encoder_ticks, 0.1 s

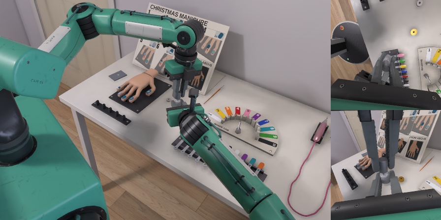R joints 74 28 -83 115 37 -30 42, 555 126 148, 39 87 -30, 91 -41 1, 19. L joints 105 32 -92 97 110 -98 147, 556 122 194, -15 1 -99, 98 -16 -15, 16. Torso joints 474. Base. Camera 63 -448 793, 45 59 -67, 79 -61 0
2886,2368,1104,3353,2464,1708,2523,19,3238,2415,1002,3151,3303,933,3716,16,474,0,0,2048

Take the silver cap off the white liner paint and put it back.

2886,2367,1105,3353,2463,1708,2523,14,3247,2432,1003,3202,3259,964,3743,10,474,0,0,2048
